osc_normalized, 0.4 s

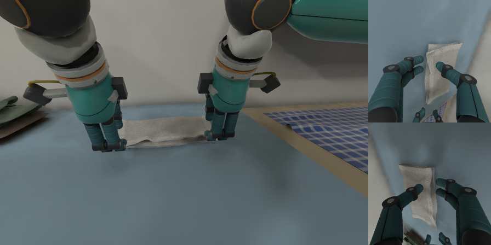R 516 -122 837, 55 0 -83, -83 1 -55, 25, tips 0 -22 145, 12 20 146, -12 20 146. L 509 73 834, 55 -2 -83, 83 0 55, 24, tips 0 21 145, 12 -20 147, -12 -20 146. Base. Head -8 23. Camera 192 -14 981, 91 -14 -39, -15 -99 0

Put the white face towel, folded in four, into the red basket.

[-0.037, 0.005, 0.135, 0.007, 0.098, -0.001, 0.61, 0.000, 0.000, 0.000, 0.000, 0.000, 0.000, 0.000, 0.000, 0.000, -0.031, 0.003, 0.128, 0.000, 0.091, -0.001, 0.62, 0.000, 0.000, 0.000, 0.000, 0.000, 0.000, 0.000, 0.000, 0.000, 0.000, 0.000, 0.000, 0.000, 0.000]
